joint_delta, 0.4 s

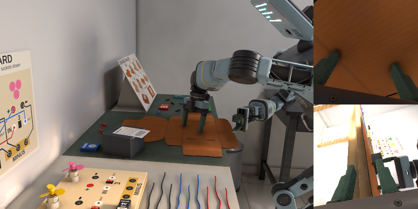R joints 20 51 -26 129 131 -21 -6, 368 -110 781, 41 91 0, 1 0 100, 35. L joints 136 1 -114 75 -81 75 -64, 571 -1 797, 12 13 -98, -71 70 0, 90. Torso joints 303. Base. Camera 575 1238 1232, 12 -96 -26, -99 -13 1

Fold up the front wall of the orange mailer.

R606487467433491472553485 L493556547444628583565456 B500500500
